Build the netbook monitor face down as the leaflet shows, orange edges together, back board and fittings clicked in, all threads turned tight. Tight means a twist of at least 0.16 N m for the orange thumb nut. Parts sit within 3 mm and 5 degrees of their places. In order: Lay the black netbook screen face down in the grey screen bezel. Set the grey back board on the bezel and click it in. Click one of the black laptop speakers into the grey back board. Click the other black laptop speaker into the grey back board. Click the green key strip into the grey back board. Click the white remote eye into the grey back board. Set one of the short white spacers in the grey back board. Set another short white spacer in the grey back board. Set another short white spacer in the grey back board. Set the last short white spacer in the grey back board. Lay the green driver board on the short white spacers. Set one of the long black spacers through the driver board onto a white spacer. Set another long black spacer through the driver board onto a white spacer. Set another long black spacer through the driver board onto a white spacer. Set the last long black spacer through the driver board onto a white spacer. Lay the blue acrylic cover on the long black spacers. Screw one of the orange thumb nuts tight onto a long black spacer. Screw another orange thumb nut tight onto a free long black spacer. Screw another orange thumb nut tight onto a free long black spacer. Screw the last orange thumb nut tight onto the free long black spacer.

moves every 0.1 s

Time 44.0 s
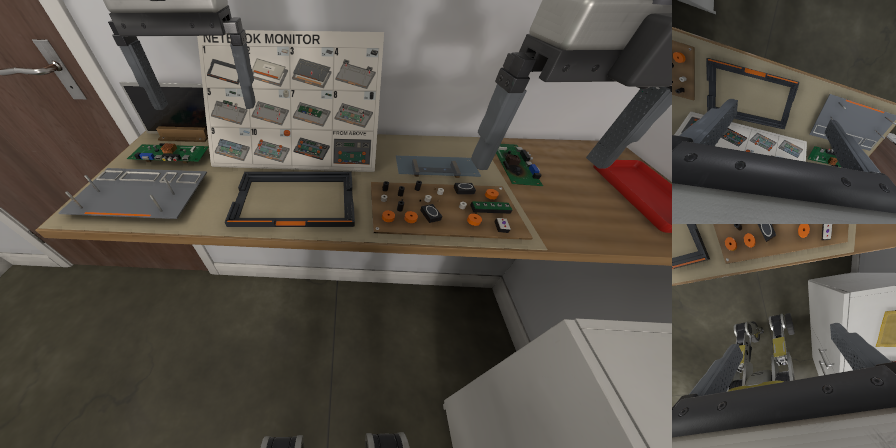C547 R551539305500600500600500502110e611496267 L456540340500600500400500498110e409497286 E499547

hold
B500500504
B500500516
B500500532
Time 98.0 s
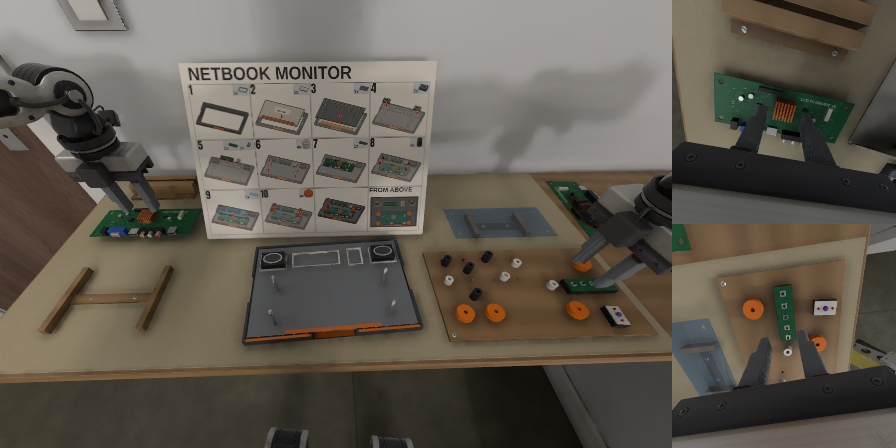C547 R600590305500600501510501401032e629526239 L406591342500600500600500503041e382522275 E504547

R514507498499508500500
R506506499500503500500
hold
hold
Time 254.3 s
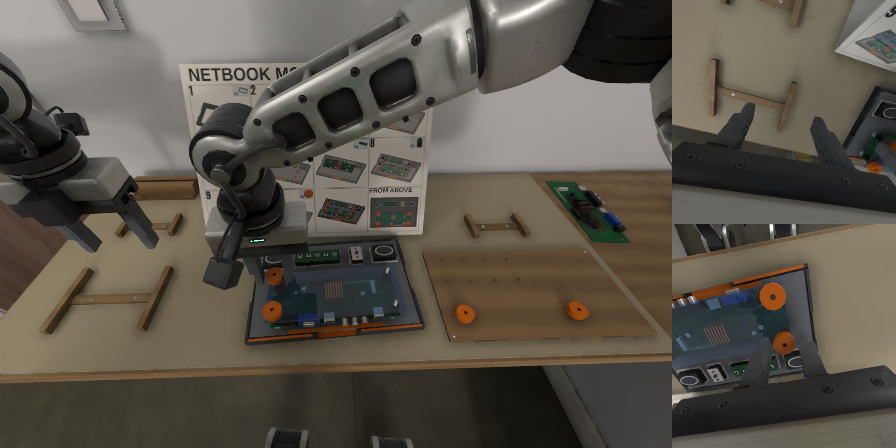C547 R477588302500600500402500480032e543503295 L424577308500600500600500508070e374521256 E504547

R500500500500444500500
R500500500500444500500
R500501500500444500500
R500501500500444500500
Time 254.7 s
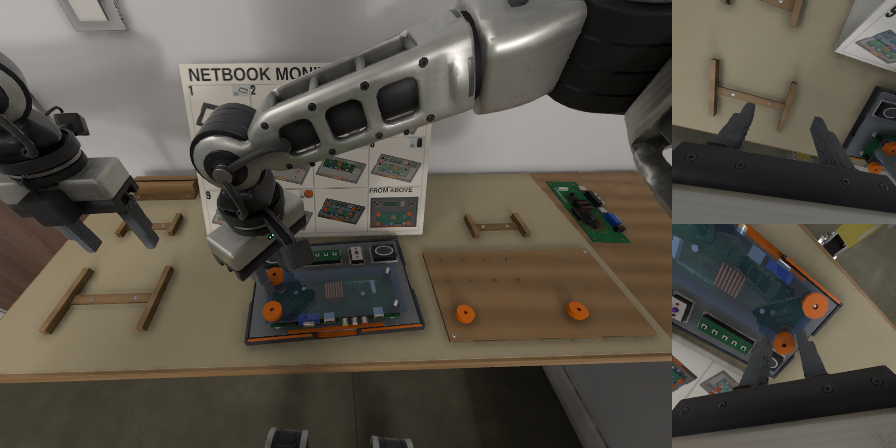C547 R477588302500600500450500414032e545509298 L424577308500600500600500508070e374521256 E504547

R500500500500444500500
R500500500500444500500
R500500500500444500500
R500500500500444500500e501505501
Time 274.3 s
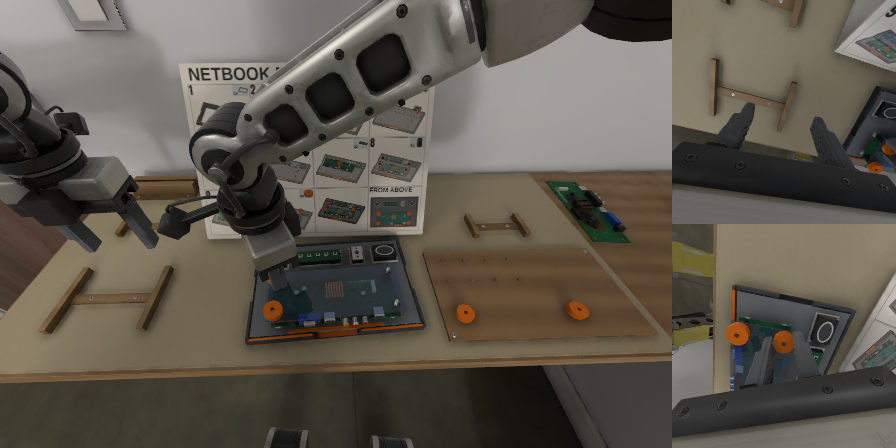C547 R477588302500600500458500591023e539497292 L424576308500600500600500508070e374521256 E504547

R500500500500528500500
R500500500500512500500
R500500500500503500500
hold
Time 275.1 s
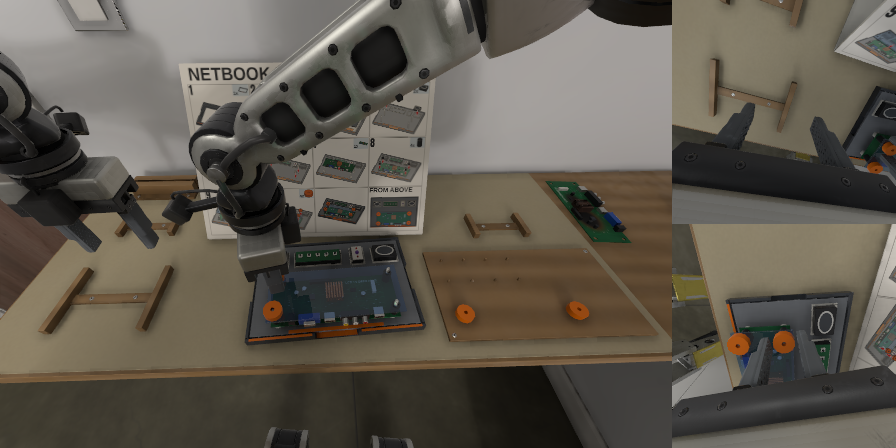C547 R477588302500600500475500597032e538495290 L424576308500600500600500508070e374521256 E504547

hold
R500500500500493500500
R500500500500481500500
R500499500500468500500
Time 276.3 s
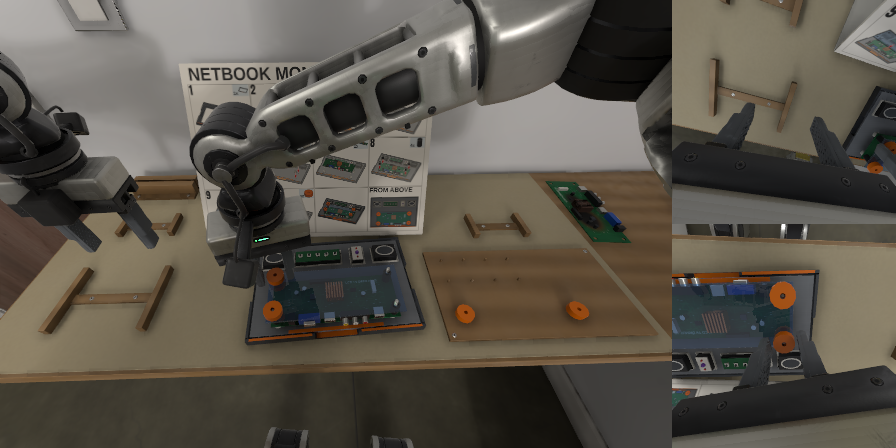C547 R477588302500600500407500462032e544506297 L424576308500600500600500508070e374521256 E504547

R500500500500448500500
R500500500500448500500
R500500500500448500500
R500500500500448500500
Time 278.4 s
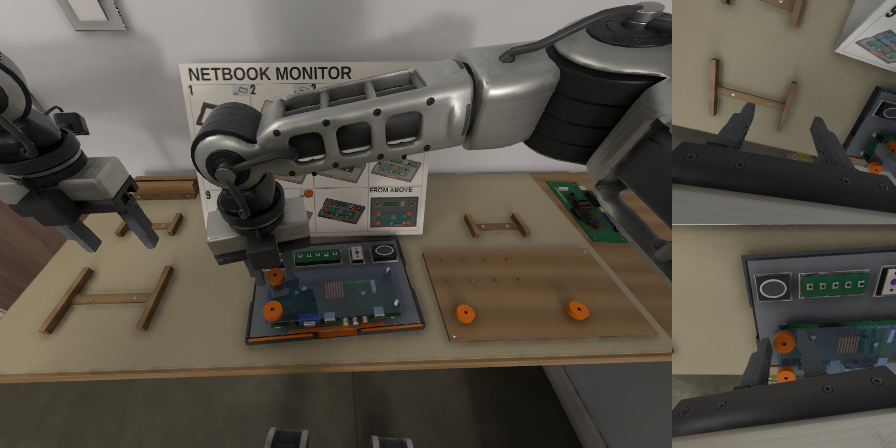C547 R477588302500600500597500526023e549520301 L424576308500600500600500508070e374521256 E504547

hold
hold
R500501500500504500500
R500504500500512500500
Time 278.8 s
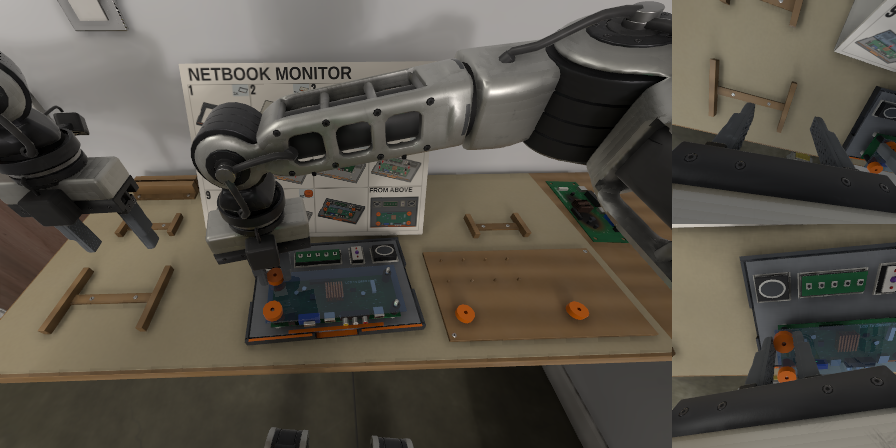C547 R477588302500600500598500521023e549520301 L424576308500600500600500508070e374521256 E504547

R500506500500520500500
R500506500500526500500e497496499
R500506500500534500500e498496499
R500506500500544500500
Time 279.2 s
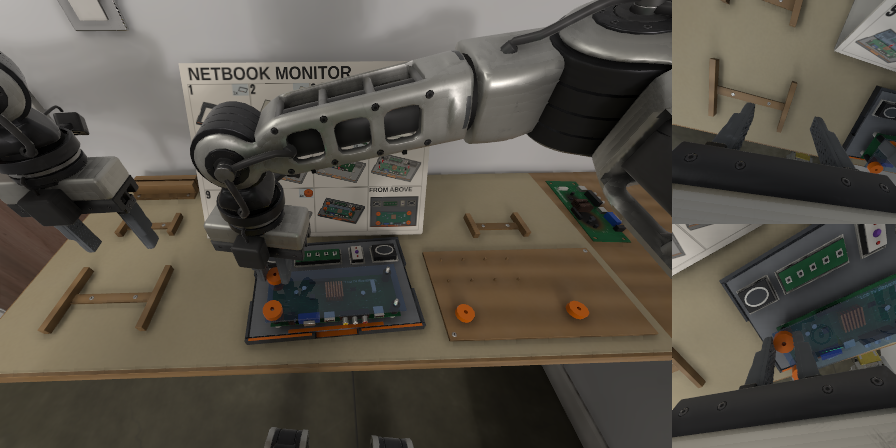C547 R477588302500600500597500478023e548518300 L424576308500600500600500508070e374521256 E504547

R500506500500551500500
R500506500500553500500
R500506500500553500500
R500506500500553500500
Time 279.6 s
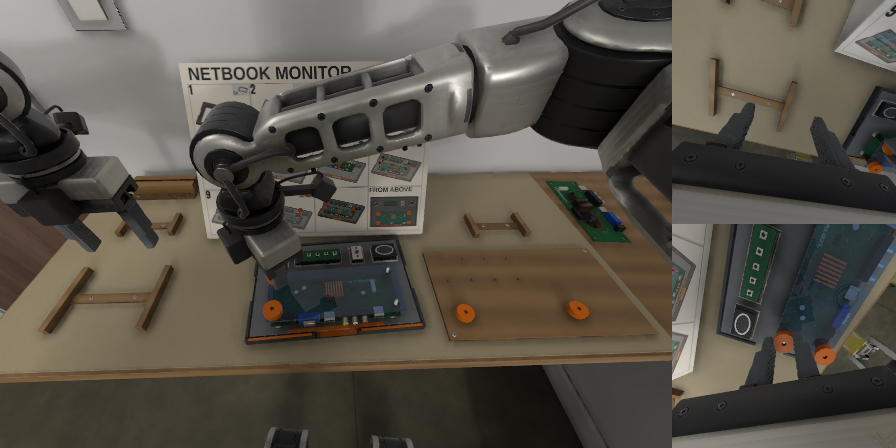C547 R477588302500600500554500416023e547516300 L424576308500600500600500508070e374521256 E504547

R500506500500553500500
R500506500500553500500e496492498
R500506500500553500500
R500506500500553500500
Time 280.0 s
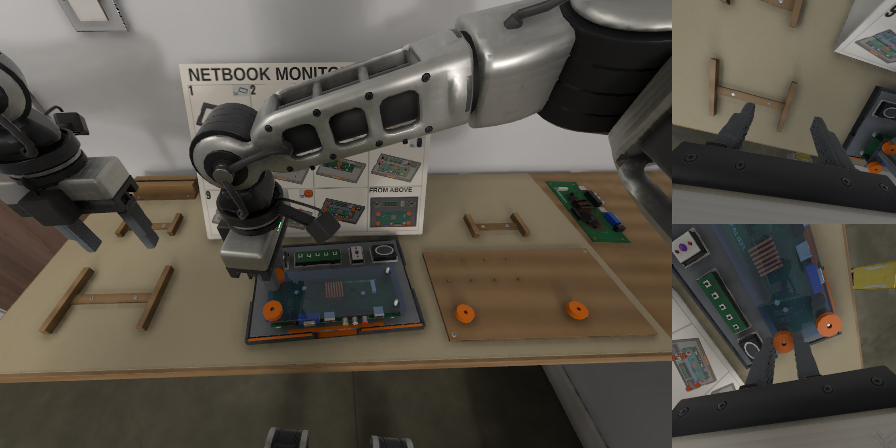C547 R477588302500600500479500402023e546513299 L424576308500600500600500508070e374521256 E504547

R500506500500554500500
R500506500500554500500
R500506500500553500500
R500506500500553500500
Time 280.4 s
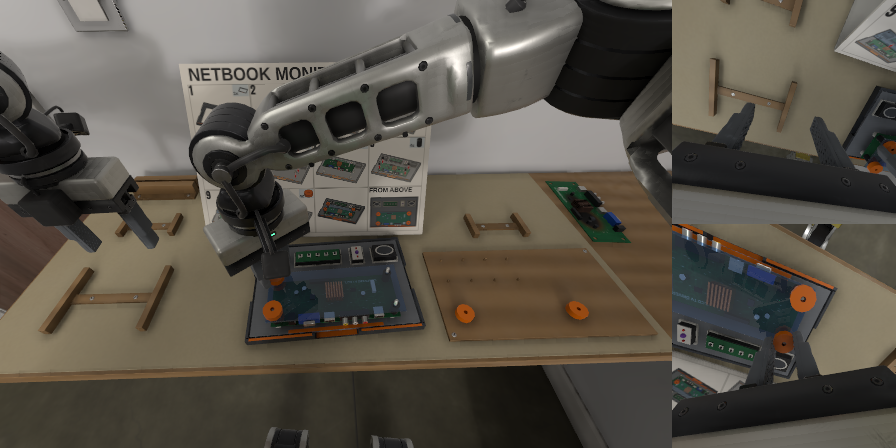C547 R477588302500600500416500446023e545510298 L424576308500600500600500508070e374521256 E504547

R500506500500548500500
R500505500500539500500
R500505500500527500500
R500505500500513500500
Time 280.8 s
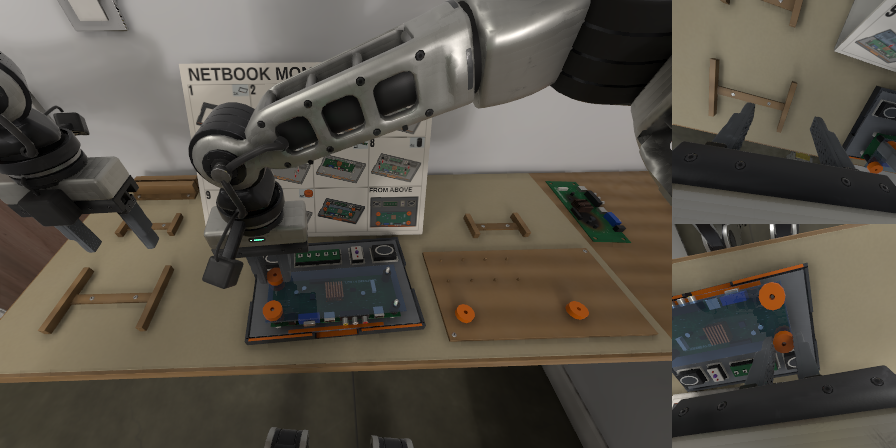C547 R477588302500600500400500492023e544507297 L424576308500600500600500508070e374521256 E504547

hold
hold
R500505500500509500500
R500505500500518500500
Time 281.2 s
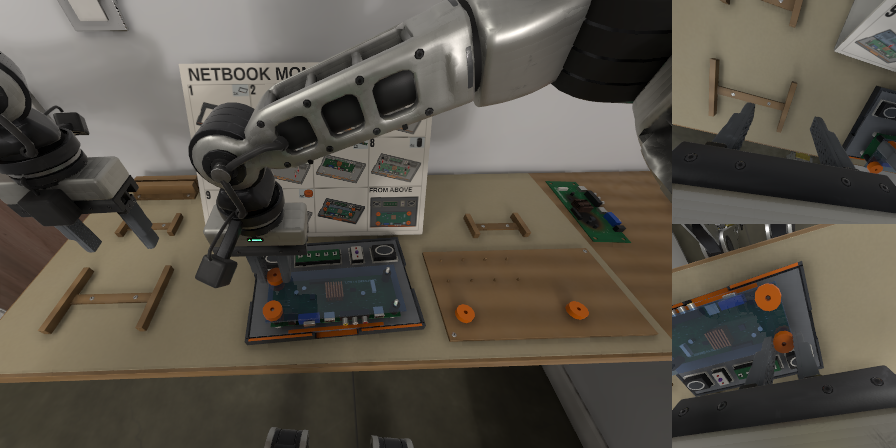C547 R477588302500600500400500502023e544507297 L424576308500600500600500508070e374521256 E504547

R500505500500526500500
R500505500500531500500e495492496
R500505500500529500500
R500505500500523500500
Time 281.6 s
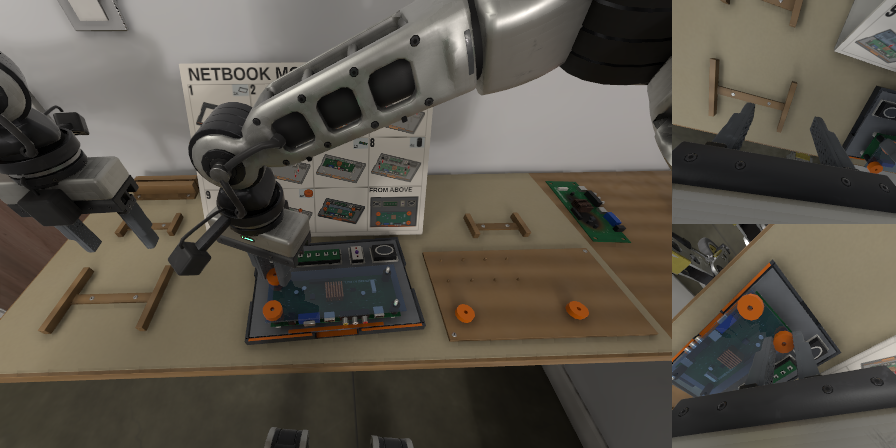C547 R477588302500600500408500540023e543503295 L424576308500600500600500508070e374521256 E504547

R500505500500514500500
hold
hold
R500505500500513500500
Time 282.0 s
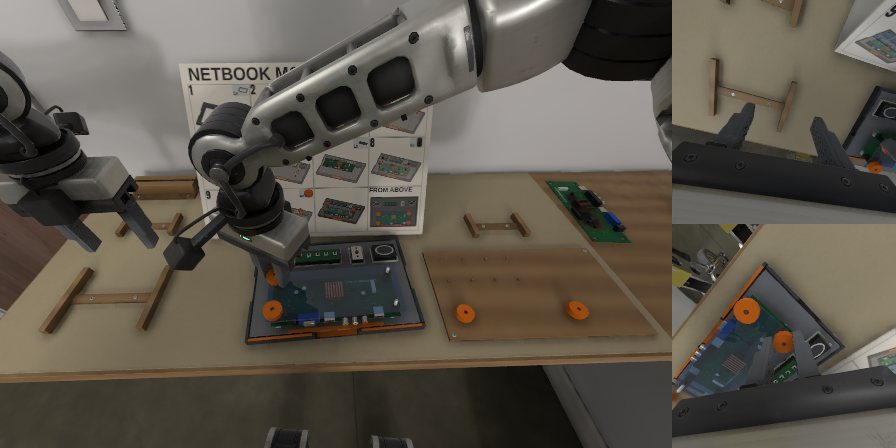C547 R477588302500600500412500548023e542503295 L424576308500600500600500508070e374521256 E504547

R500505500500524500500
R500505500500519500500
hold
hold
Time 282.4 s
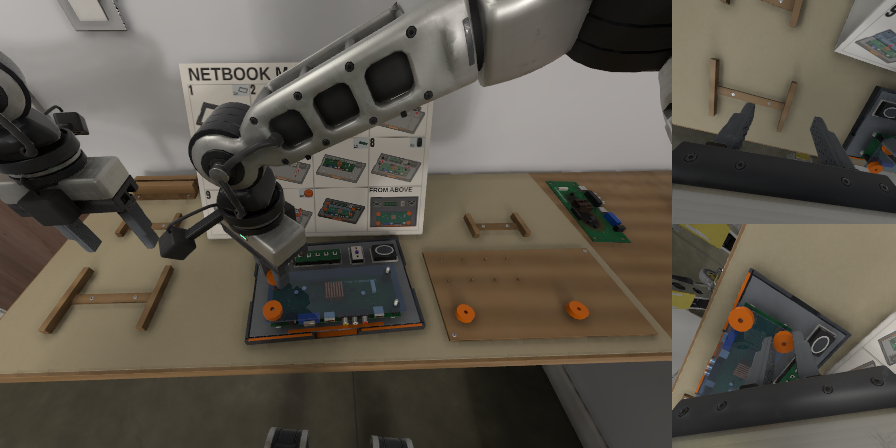C547 R477588302500600500423500564023e541501294 L424576308500600500600500508070e374521256 E504547

R500503500
R500500500500502500510
hold
hold
hold
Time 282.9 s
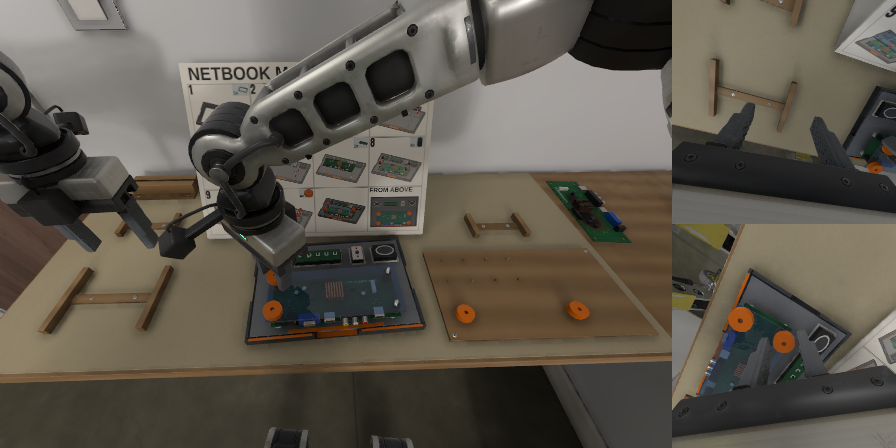C547 R477588302500600500424500565033e542501294 L424576308500600500600500508070e374521256 E504547

hold
hold
R500496500
R501491499500499500500
R508488499500494500500
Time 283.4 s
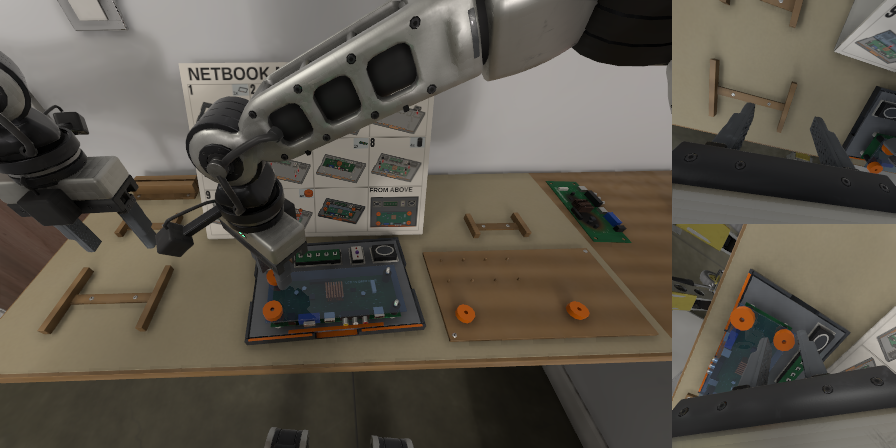C547 R477586302500600500424500565033e542500294 L424576308500600500600500508070e374521256 E504547

R517487499500488500500
R530490499500479500500
R541494497500471500500
R549497496500465500500
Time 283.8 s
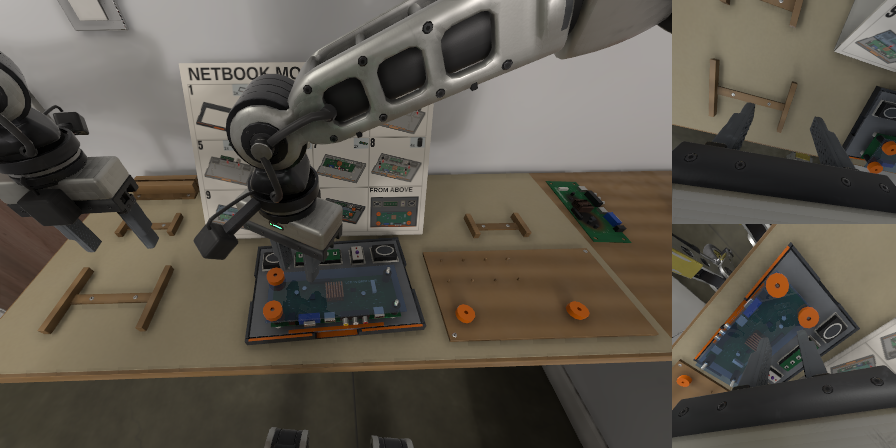C547 R490582301500600500408500540033e555497294 L424576308500600500600500508070e374521256 E504547

R553499496500463500500
R554500496500462500500
R554501496500461499503
R554501496500461499500
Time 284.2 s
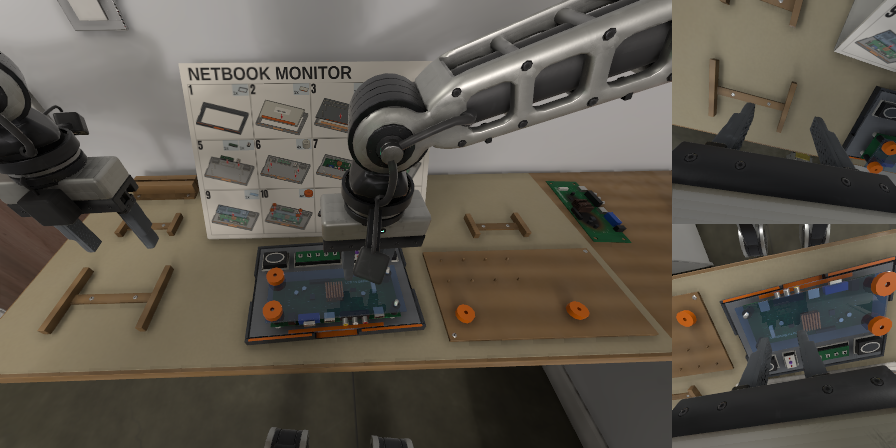C547 R513581299499600501401500485033e579499290 L424576308500600500600500508070e374521256 E504547

R554500496499462499500
R554500496499462499500e551509473
R554501497500461499500e549510468
R553500497500461500500e548513463
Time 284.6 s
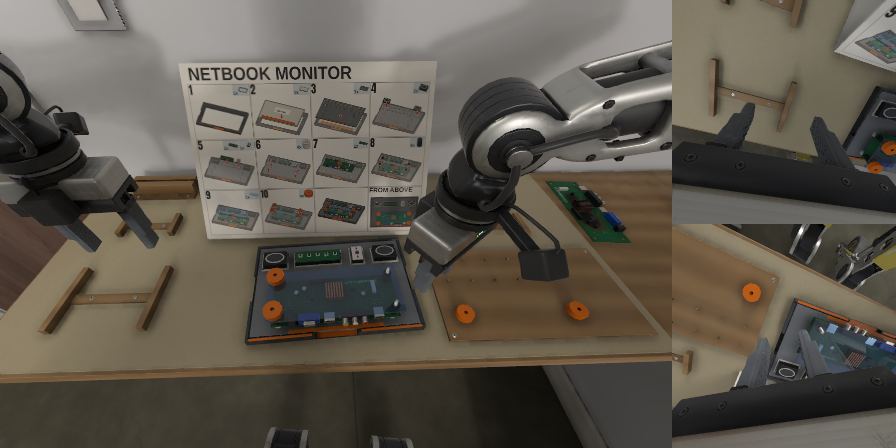C547 R536582298500600500425500433036e602504279 L424576308500600500600500508070e374521256 E504547

R554500496500461500500e545517458
R554500496500461499503e541518455
R554500496500461499500e535520453
R554500497500461499500
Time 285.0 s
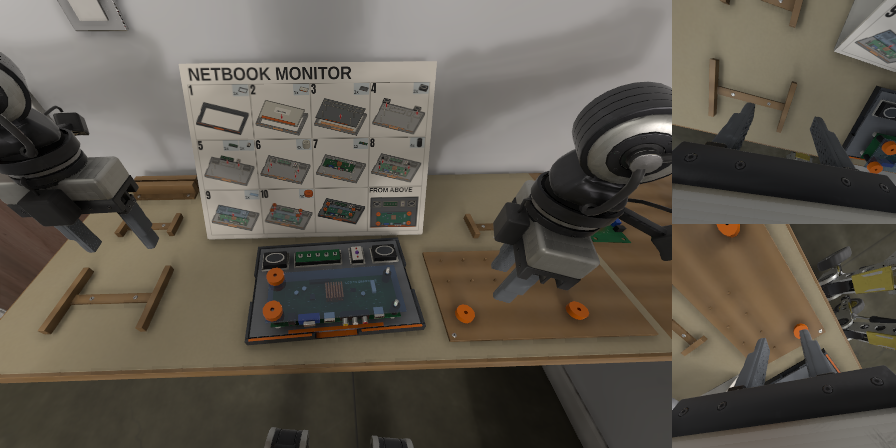C547 R559582296500600500474500403039e620512259 L424577308500600500600500508070e374521256 E504547

R554500497500461499500
R554500497500462499500
R552501497500463500500
R544506497500468500500
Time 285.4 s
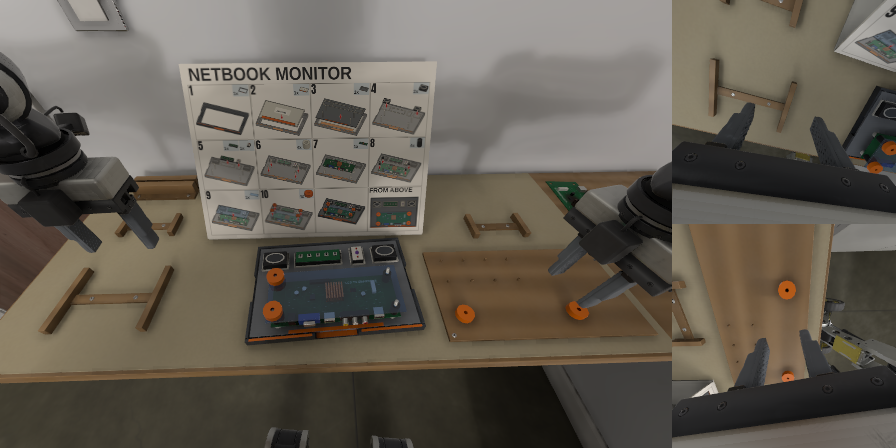C547 R582582294499600500530501405039e629523238 L424577308500600500600500508070e374521256 E504547

R534513498500476499500
R520520500500485499500
R509523501500493499500
R503519500
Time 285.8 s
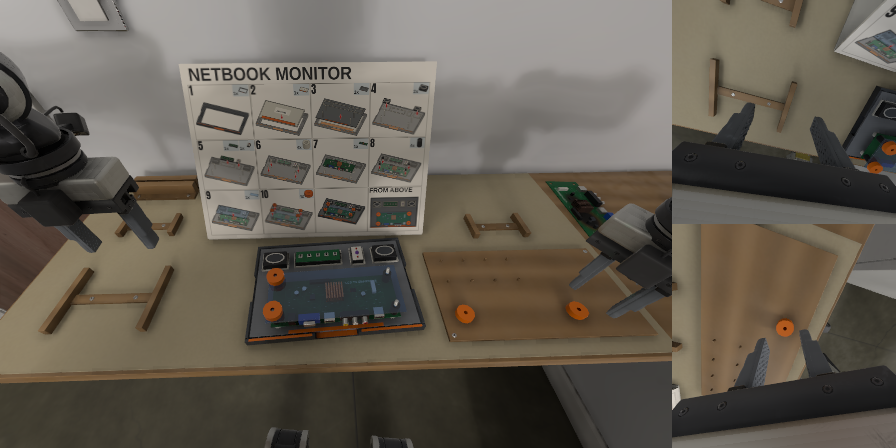C547 R592590293500600500552500415039e630528232 L424577308500600500600500508070e374521256 E504547

R501513500
R500506500
hold
hold
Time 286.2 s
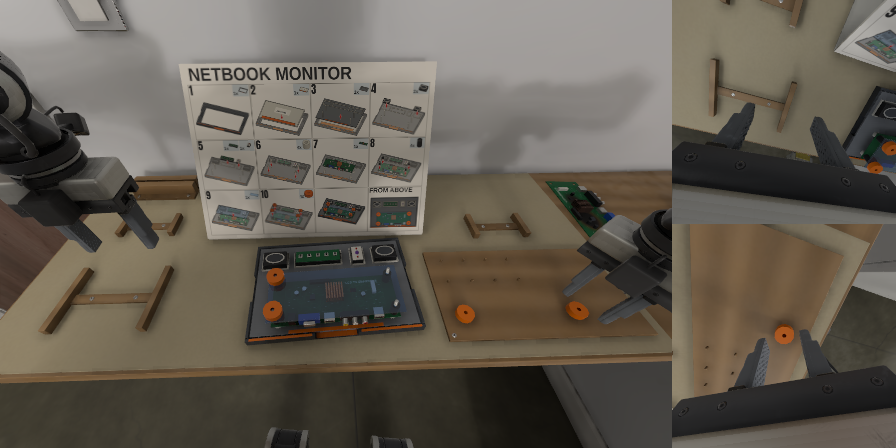C547 R592593293500600500553500415039e630529232 L424577308500600500600500508070e374521256 E504547

R500503500
R500506500
R500509500
R500511500
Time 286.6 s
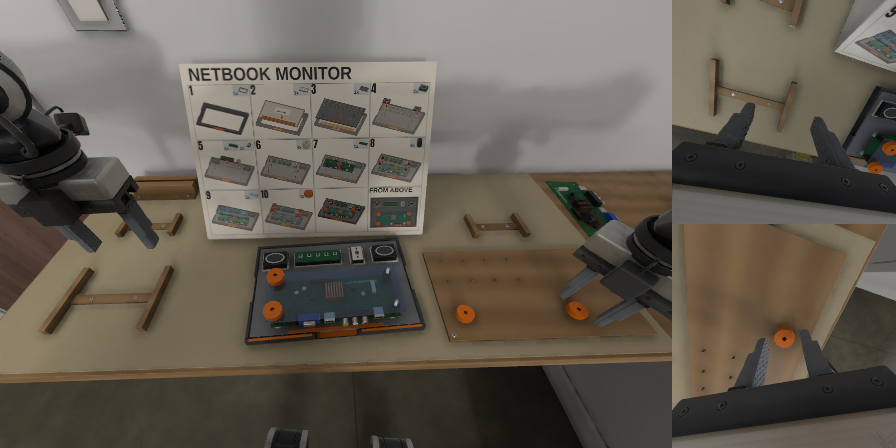C547 R592596293500600500552500415039e630529233 L424577308500600500600500508070e374521256 E504547

R500510500
R500507500
hold
R500501500
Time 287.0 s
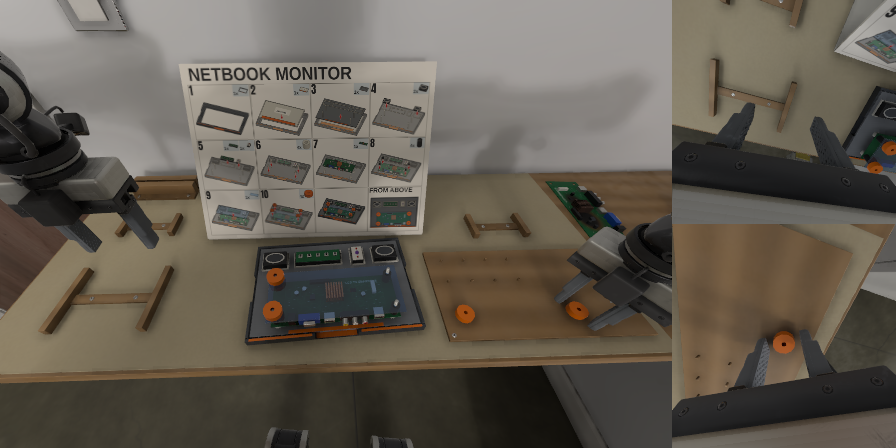C547 R592599293500600500552500415039e630529233 L424577308500600500600500508070e374521256 E504547

R500500501500500500481
hold
hold
R499500500500500500493
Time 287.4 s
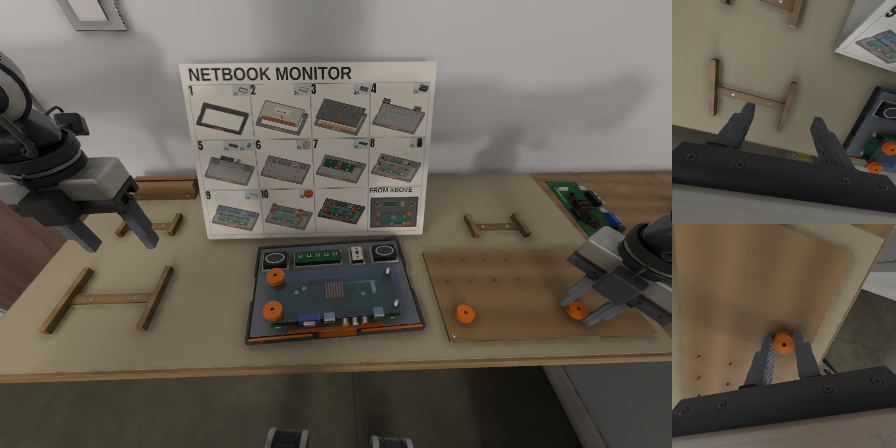C547 R592599294500600500552500415024e630529233 L424577308500600500600500508070e374521256 E504547

R499500500500500500490
R500500500500500500490
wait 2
R500496500
R499492500500499500500
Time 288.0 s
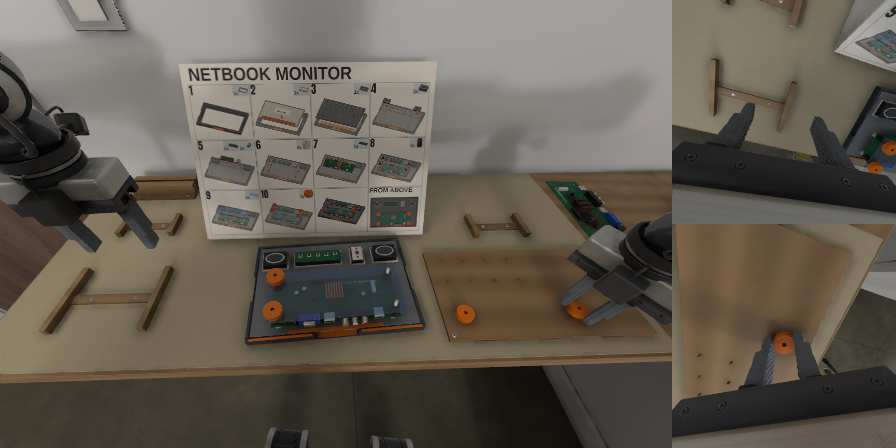C547 R592598294500600500552500415024e630529233 L424577308500600500600500508070e374521256 E504547

R494487500500496500500
R488484502500491500500
R476483504500482500500
R463486506500474500500
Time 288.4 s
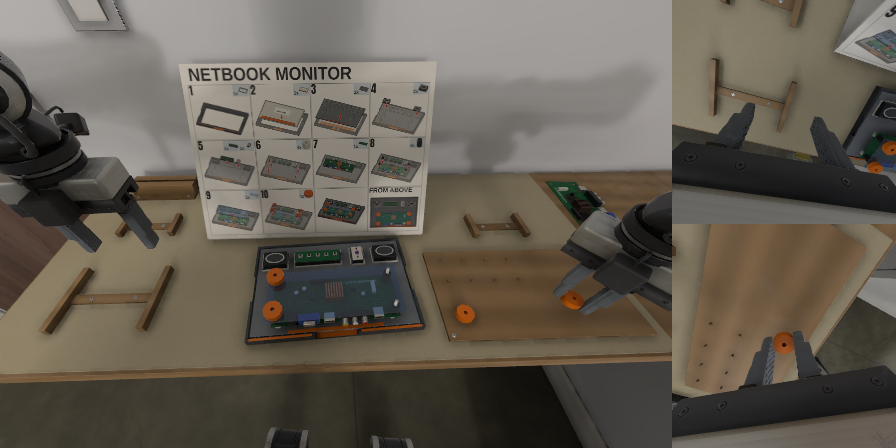C547 R584591295500600500568500427024e629527237 L424577308500600500600500508070e374521256 E504547

R454489508500468500500
R450491509500465500500
R449491509500464501500
R449491508500463501500
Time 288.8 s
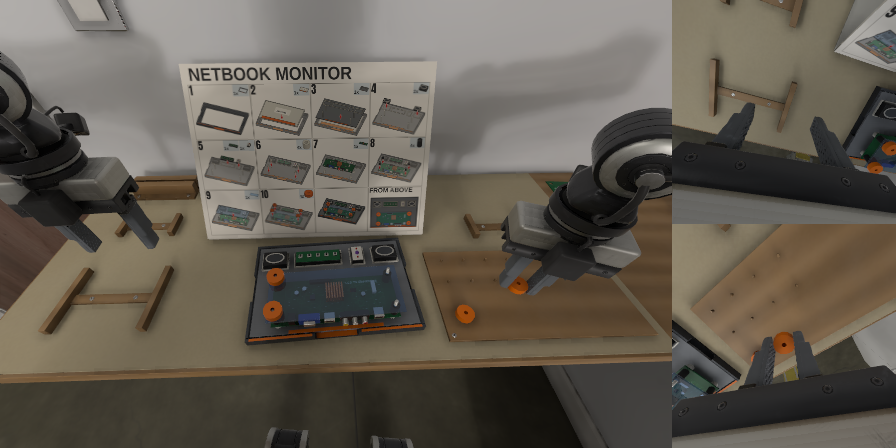C547 R563587298500600500596500471024e623519256 L424577308500600500600500508070e374521256 E504547

R449491508500463500500
R449491508500464500500
R449491509500464501500
R449492509500464501500
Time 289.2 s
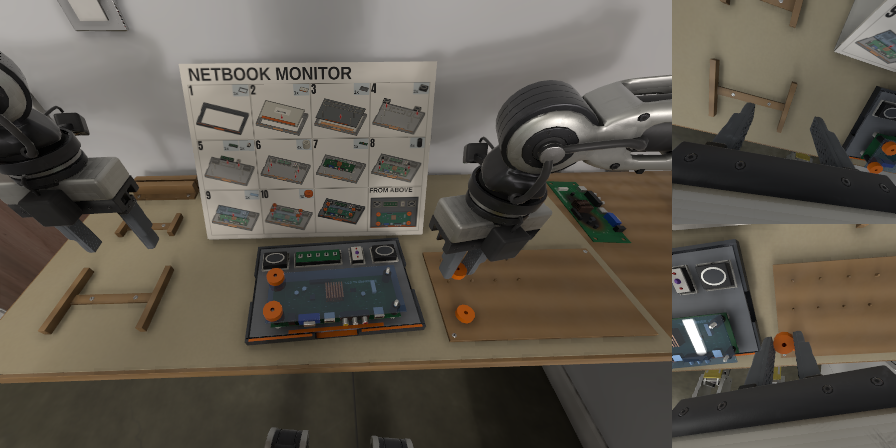C547 R541583302500600500597500526024e609514276 L424577308500600500600500508070e374521256 E504547

R450492509500465500500e458491535
R453493508500466500500e458494530
R462498506500473501500e466499522
R473503504500481501500
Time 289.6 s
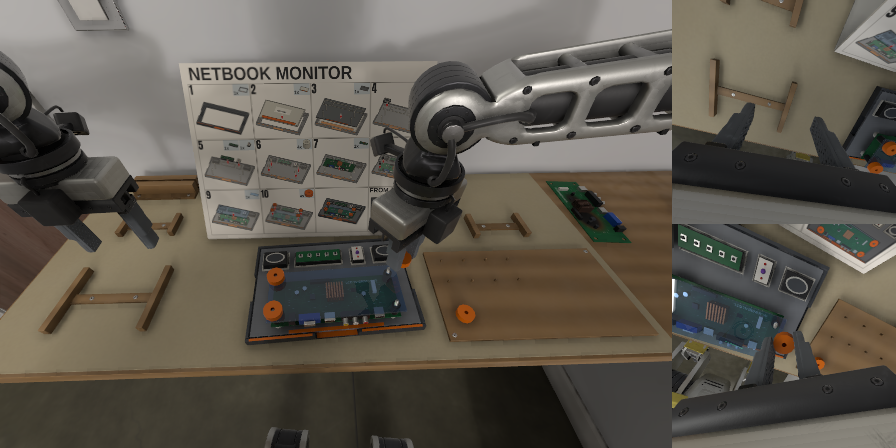C547 R522581305500600500576500565024e593512289 L424576308500600500600500508070e374521256 E504547

R486505503500489501500
R495505501
hold
R500501500
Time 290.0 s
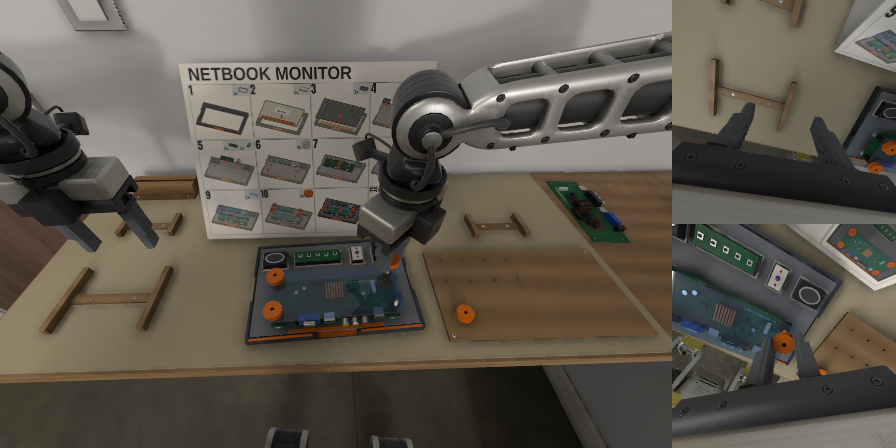C547 R520583306499600500571501570024e589513291 L424576308500600500600500508070e374521256 E504547

hold
hold
R501503500
R501505500
R501507500
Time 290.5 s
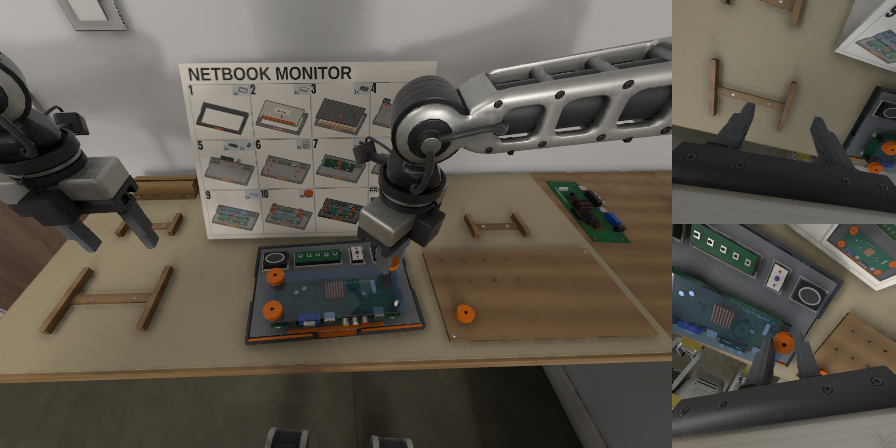C547 R520584306500600500571501570024e589514291 L424576308500600500600500508070e374521256 E504547

R501508500
R500508500
R500507500
R500506500
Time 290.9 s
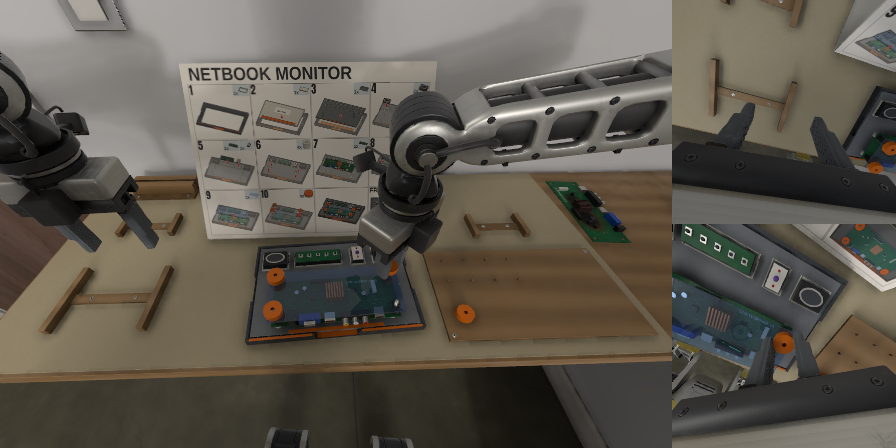C547 R520587306500600500571500570024e589515292 L424576308500600500600500508070e374521256 E504547

R500503500
R500503500
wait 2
R500503500500513500500
R500503500500527500500
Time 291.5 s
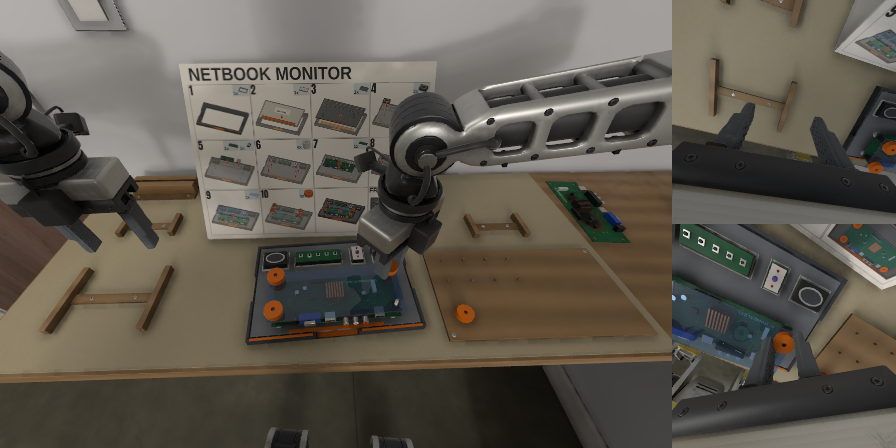C547 R520587306500600500576500565024e589515292 L424577308500600500600500508070e374521256 E504547

R500503500500541500500e497495500
R500503500500551500500
R500503500500555500500
R500503500500555500500
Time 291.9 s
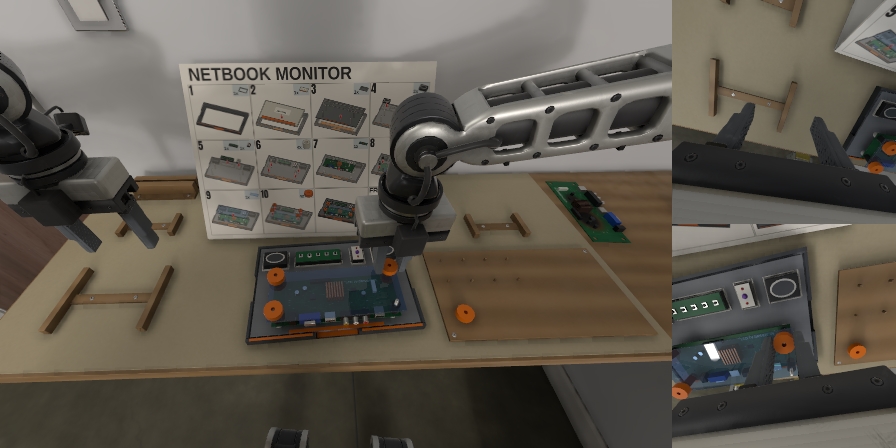C547 R520587306500600500600500501024e589514292 L424576308500600500600500508070e374521256 E504547

R499503500500556500500e497495500
R499503500500556500500
R499503500500556500500
R499503500500556500500e496494500
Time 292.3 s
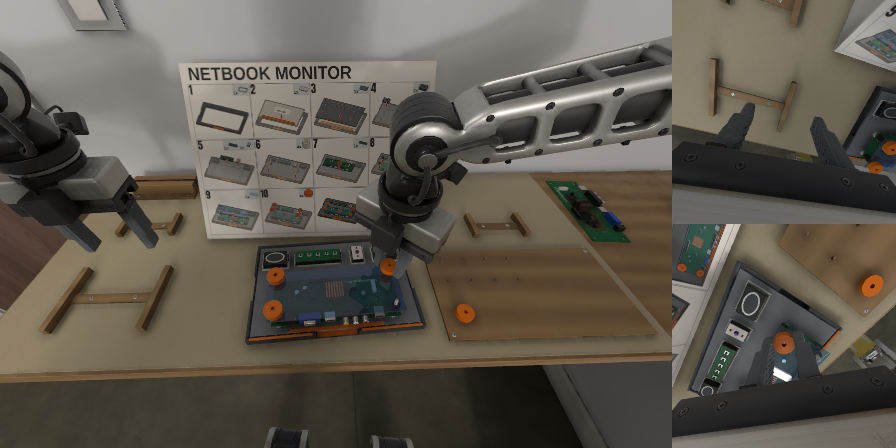C547 R520587306500600500569500428024e588511291 L424576308500600500600500508070e374521256 E504547

R499503500500556500500
R499503500500556500500
R499503500500556500500
R499503500500556501500e495494500
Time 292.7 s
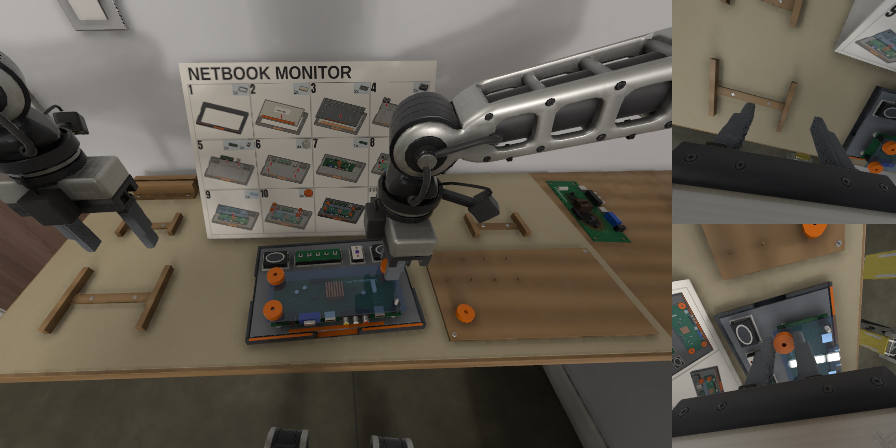C547 R520587306500600500494500400024e587509291 L424576308500600500600500508070e374521256 E504547

R498503500500556501500
R499503500500556500500
R499503501500556501500e495493499
R499503501500556501500
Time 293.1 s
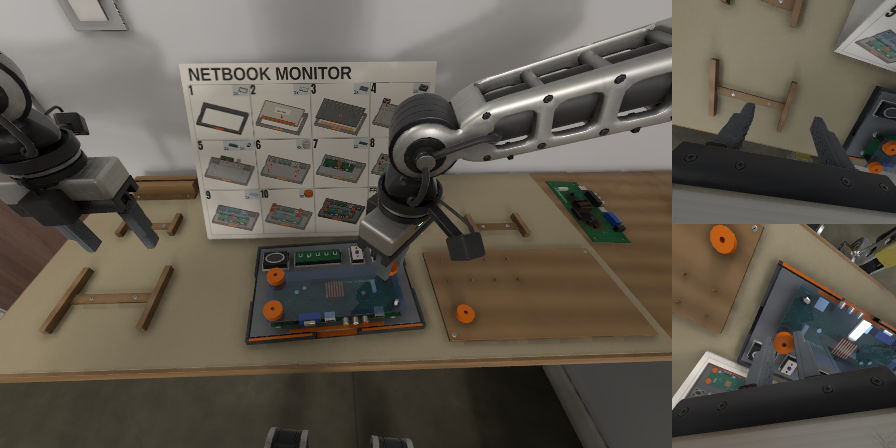C547 R520587306500600500423500436024e585505291 L424576308500600500600500508070e374521256 E504547

R499503501500556500500
R499503501500556500500
R499503501500556501500e494491499
R499502501500556500500
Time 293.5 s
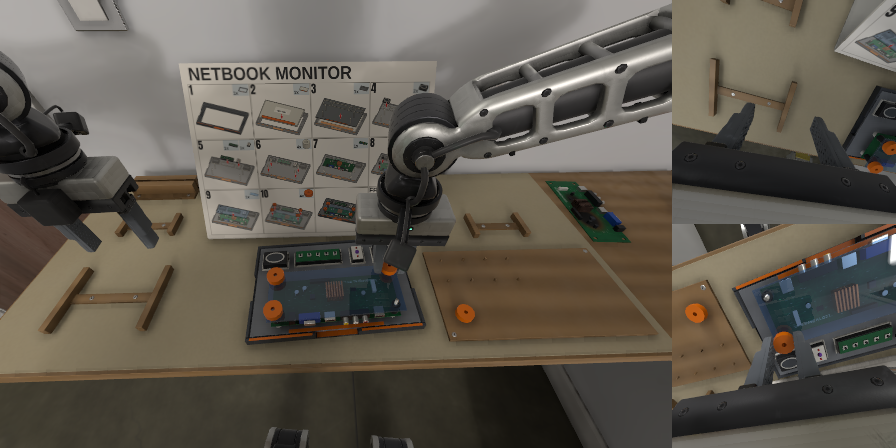C547 R520588306500600500401500513024e584502290 L424576308500600500600500508070e374521256 E504547

R500502501500556500500
R500502501500556501500
R500502501500556500500
R500502501500554500500e491488497
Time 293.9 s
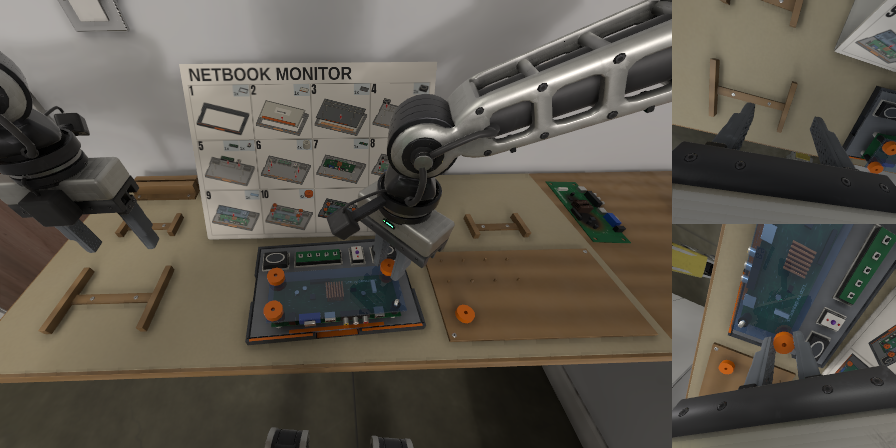C547 R520588306500600500442500582024e581498289 L424577308500600500600500508070e374521256 E504547

R500502501500546500500
R500502500500535500500
R500502500500520500500
R500502500500508500500
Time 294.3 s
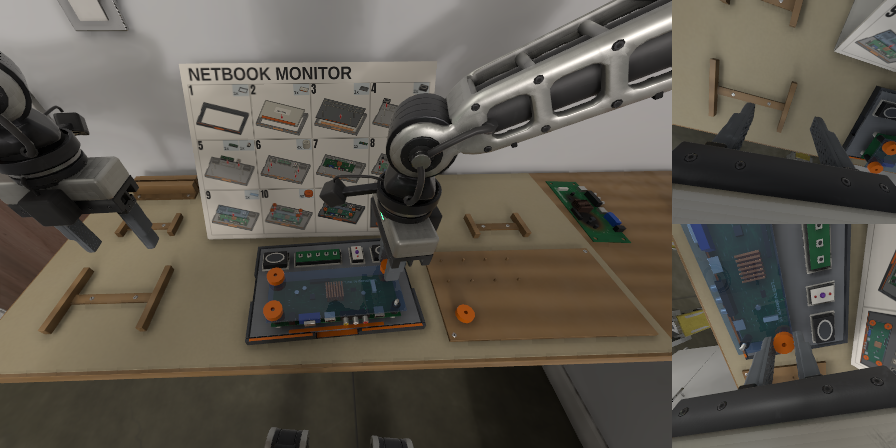C547 R520588306500600500490500599024e579494288 L424576308500600500600500508070e374521256 E504547

hold
hold
R500502500500500500510
R500502500500500500508
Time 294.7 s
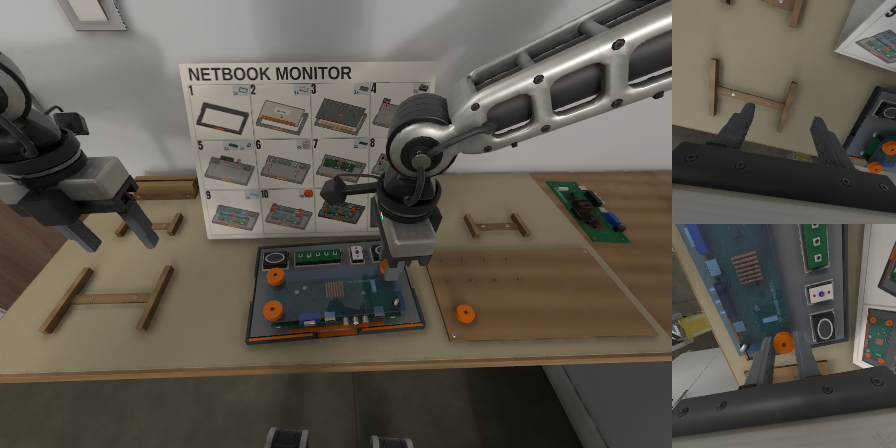C547 R520588306500600500492500600024e579494288 L424576308500600500600500508070e374521256 E504547

hold
hold
R500500500500498500500
R500500500500487500500
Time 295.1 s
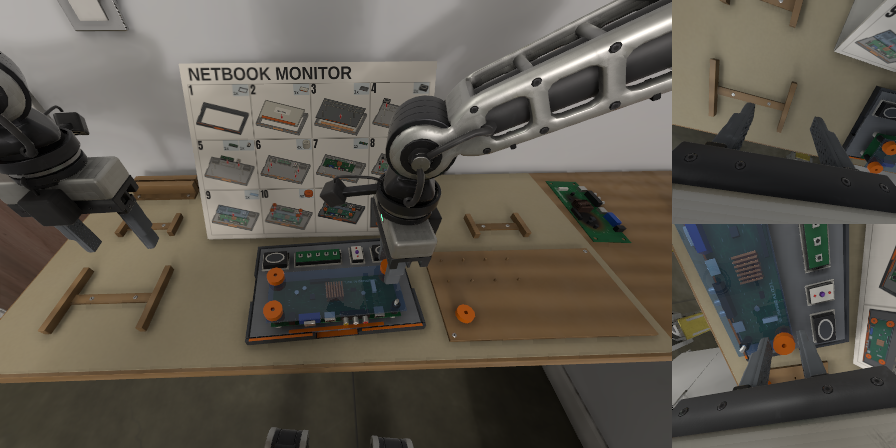C547 R520588306500600500491500600032e578495288 L424576308500600500600500508070e374521256 E504547

R500500500500473500500
R500500500500459500500
R500500500500449500500
R501500501500445500500
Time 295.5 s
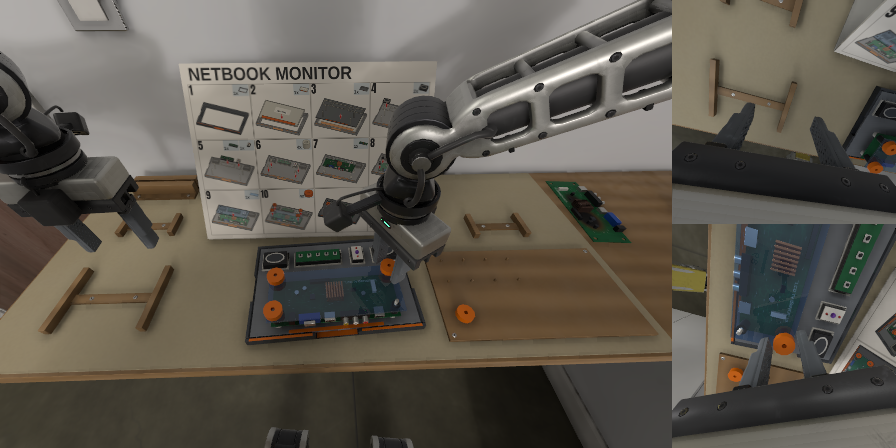C547 R520588306500600500439500579032e581498289 L424576308500600500600500508070e374521256 E504547

R500500500500444500500e506509502
R500500500500444500500
R500500500500444500500
R500500500500444501500
